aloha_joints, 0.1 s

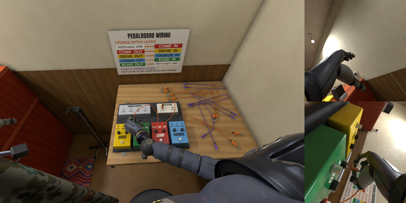R joints 3 18 -46 95 -56 -38 3, 530 -101 97, 81 -47 -35, 52 86 3, 2, tips 19 34 107, 23 56 108, 7 45 63, -10 43 55, -22 42 50. L joints -5 41 1 139 -11 -40 49, 521 285 436, 87 0 -50, -50 0 -87, 96, tips 15 12 123, 21 -106 124, 4 -106 125, -13 -107 122, -28 -104 102. Torso joints 862. Base. Head -23 51. Camera 120 -30 748, 58 -25 -77, -40 -92 0
[-0.089, 0.724, 0.020, 2.428, -0.185, -0.704, 0.860, 1.00, 0.015, 0.012, 0.123, 0.021, -0.106, 0.124, 0.004, -0.106, 0.125, -0.013, -0.107, 0.122, -0.028, -0.104, 0.102, 0.061, 0.321, -0.799, 1.666, -0.983, -0.659, 0.050, 0.02, 0.019, 0.034, 0.107, 0.023, 0.056, 0.108, 0.007, 0.045, 0.063, -0.010, 0.043, 0.055, -0.022, 0.042, 0.050, 0.862, 0.000, 0.000, 0.000, -0.406, 0.885]

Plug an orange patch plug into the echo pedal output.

[-0.090, 0.724, 0.020, 2.428, -0.185, -0.704, 0.860, 1.00, 0.015, 0.012, 0.123, 0.021, -0.106, 0.124, 0.004, -0.106, 0.125, -0.013, -0.107, 0.122, -0.028, -0.104, 0.102, 0.061, 0.321, -0.799, 1.666, -0.983, -0.659, 0.050, 0.00, 0.021, 0.044, 0.102, 0.021, 0.047, 0.103, 0.007, 0.045, 0.062, -0.010, 0.043, 0.055, -0.022, 0.042, 0.051, 0.862, 0.000, 0.000, 0.000, -0.406, 0.885]
